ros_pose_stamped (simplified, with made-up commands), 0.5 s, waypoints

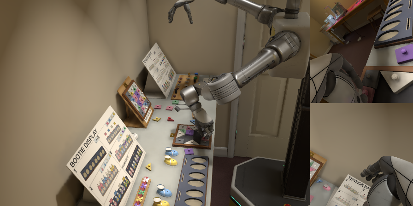R 625 -10 518, 5 0 -100, 100 0 5, 104, tips 9 -10 133, 25 112 135, 7 113 135, -11 113 131. L 403 388 26, -11 -5 -99, 79 -61 -5, 4, tips 17 -36 122, 19 -66 123, 7 -47 75, -11 -45 66. Camera 195 1583 880, 32 -82 -47, -94 -33 -6
right_pose: {position: {x: 0.6248, y: -0.0104, z: 0.5183}, orientation: {x: 0.706, y: 0.707, z: 0.019, w: 0.019}}
right_gripper: {position: 0.1037}
right_thumb: {thumb_x: 0.0088, thumb_y: -0.0099, thumb_z: 0.1331}
right_index: {index_x: 0.0249, index_y: 0.1122, index_z: 0.1349}
right_middle: {middle_x: 0.0065, middle_y: 0.1127, middle_z: 0.1353}
right_ring: {ring_x: -0.0114, ring_y: 0.1131, ring_z: 0.1313}
left_pose: {position: {x: 0.4031, y: 0.3879, z: 0.0265}, orientation: {x: 0.894, y: 0.443, z: -0.060, w: 0.000}}
left_gripper: {position: 0.0044}
left_thumb: {thumb_x: 0.0173, thumb_y: -0.0361, thumb_z: 0.1220}
left_index: {index_x: 0.0186, index_y: -0.0661, index_z: 0.1232}
left_middle: {middle_x: 0.0073, middle_y: -0.0472, middle_z: 0.0755}
left_ring: {ring_x: -0.0108, ring_y: -0.0447, ring_z: 0.0665}

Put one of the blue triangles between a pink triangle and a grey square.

right_pose: {position: {x: 0.6246, y: -0.0110, z: 0.5183}, orientation: {x: 0.706, y: 0.707, z: 0.019, w: 0.019}}
left_pose: {position: {x: 0.4407, y: 0.3226, z: 0.0641}, orientation: {x: 0.898, y: 0.436, z: -0.060, w: -0.003}}
left_gripper: {position: 0.0137}
left_thumb: {thumb_x: 0.0165, thumb_y: -0.0295, thumb_z: 0.1219}
left_index: {index_x: 0.0178, index_y: -0.0718, index_z: 0.1231}
left_middle: {middle_x: 0.0063, middle_y: -0.0471, middle_z: 0.0800}
left_ring: {ring_x: -0.0108, ring_y: -0.0437, ring_z: 0.0705}
